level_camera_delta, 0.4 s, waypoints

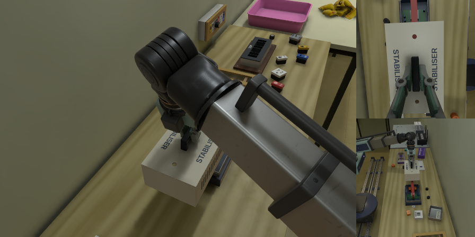R 15 414 418, 16 94 30, 89 0 -46, 13. Camera 639, -2 67 75, 100 3 0

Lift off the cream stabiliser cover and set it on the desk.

R463519429500500500487
